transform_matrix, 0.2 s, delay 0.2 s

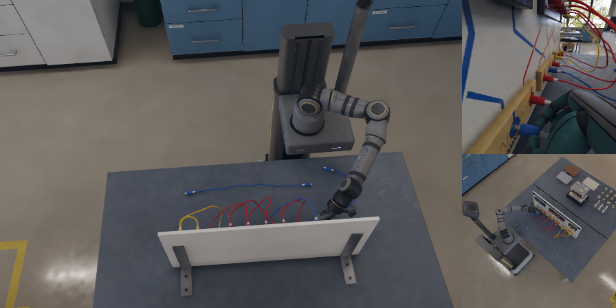R 587 -34 67, 67 -5 -74, -7 -100 0, 3, tips 14 26 91, 16 46 92, 5 38 53. Base. Camera 1158 -350 1574, -54 1 -84, 6 100 -3
matrix: 0.735 -0.071 0.674 0.587 -0.053 -0.997 -0.047 -0.034 0.676 -0.002 -0.737 0.067; gripper: 0.003; thumb: 0.014 0.026 0.091; index: 0.016 0.046 0.092; middle: 0.005 0.038 0.053
base: 0.000 0.000 0.000

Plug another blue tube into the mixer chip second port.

matrix: 0.732 -0.074 0.678 0.590 -0.055 -0.997 -0.050 -0.033 0.680 -0.001 -0.734 0.068; gripper: 0.000; thumb: 0.017 0.042 0.082; index: 0.019 0.030 0.081; middle: 0.005 0.038 0.052
